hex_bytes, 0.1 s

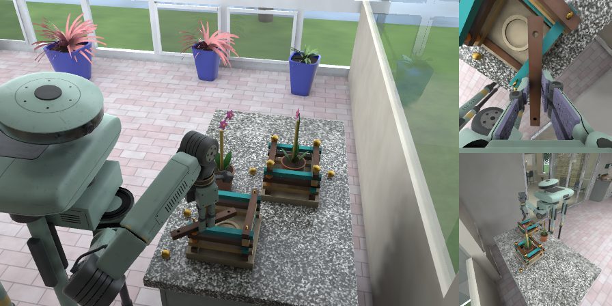R -67 788 770, 1 100 5, 46 4 -89, 19. Base. Camera 967, 0 59 81, 100 0 0

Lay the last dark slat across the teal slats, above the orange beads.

8947557FB7DD7DC655FFC800800800
